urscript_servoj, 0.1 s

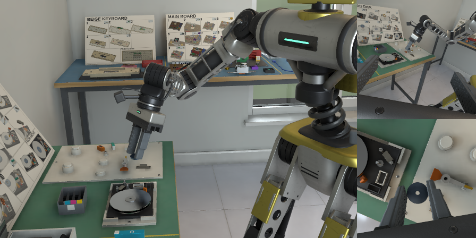R joints 25 45 -30 122 -140 95 39, 436 -233 874, 39 2 -92, 7 -100 0, 31. L joints -27 39 54 121 -41 92 -62, 255 302 1074, 26 -96 -10, -96 -26 -3, 110. Torso joints 407. Base. Camera 845 663 1327, -49 -80 -35, -85 53 -3
servoj([0.4341, 0.7783, -0.5275, 2.1232, -2.4441, 1.6555, 0.6812]) # right
rq_move(184) # right
servoj([-0.4764, 0.6760, 0.9389, 2.1087, -0.7137, 1.6106, -1.0745]) # left
rq_move(0) # left
set_torso([0.407])
set_base([0.000, 0.000, 0.0000])

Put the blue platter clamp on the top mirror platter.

servoj([0.5663, 0.6475, -0.6355, 2.0084, -2.4622, 1.6633, 0.5921]) # right
rq_move(199) # right
servoj([-0.4762, 0.6758, 0.9384, 2.1075, -0.7132, 1.6112, -1.0754]) # left
set_base([0.000, 0.000, -0.0001])
